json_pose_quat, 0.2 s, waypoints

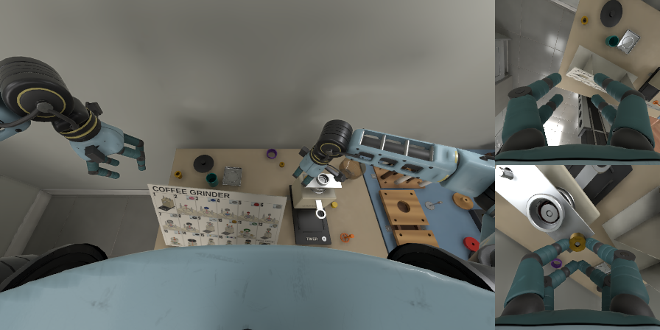R 382 -194 953, 4 4 -100, -73 68 0, 19, tips 18 -17 131, 19 18 132, -19 7 128, -19 -6 127. L 332 298 1125, 0 0 -100, 35 -94 0, 44, tips 19 30 131, 19 -30 131, -19 -31 131, -19 30 131. Base. Head 0 62. Camera 118 1 1524, 47 0 -88, 0 -100 0
{"right": {"position": [0.382, -0.194, 0.953], "rotation": [0.026, -0.398, 0.917, 0.012], "gripper": 0.019, "thumb": [0.018, -0.017, 0.131], "index": [0.019, 0.018, 0.132], "middle": [-0.019, 0.007, 0.128], "ring": [-0.019, -0.006, 0.127]}, "left": {"position": [0.332, 0.298, 1.125], "rotation": [0.000, 0.984, 0.176, -0.001], "gripper": 0.044, "thumb": [0.019, 0.030, 0.131], "index": [0.019, -0.030, 0.131], "middle": [-0.019, -0.031, 0.131], "ring": [-0.019, 0.030, 0.131]}, "base": [0.000, 0.000, 0.000], "head": [-0.001, 1.080]}

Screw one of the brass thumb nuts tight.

{"right": {"position": [0.387, -0.204, 0.954], "rotation": [0.053, -0.121, 0.991, 0.007], "gripper": 0.004, "thumb": [0.018, -0.006, 0.127], "index": [0.019, -0.001, 0.124], "middle": [-0.019, 0.001, 0.125], "ring": [-0.019, 0.000, 0.124]}, "left": {"gripper": 0.045, "thumb": [0.019, 0.031, 0.131], "index": [0.019, -0.031, 0.131], "ring": [-0.019, 0.031, 0.131]}, "head": [-0.003, 1.080]}
